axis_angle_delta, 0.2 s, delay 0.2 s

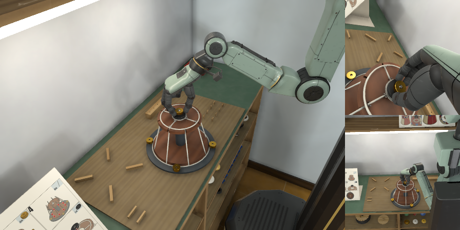R 484 214 203, 1 1 -100, 80 60 2, 25, tips 20 31 149, 31 75 150, 8 76 150, -13 49 80. Base. Camera 105 840 779, 42 -65 -63, -86 -51 -5

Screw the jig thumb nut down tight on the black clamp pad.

position: -0.1 0.0 0.0; gripper: 0.6; thumb: 0.2 3.0 -0.9; index: -0.2 -1.3 -0.5; middle: -0.1 -1.5 -0.6; ring: 0.0 0.0 -0.4
base: 0.0 0.0 0.0
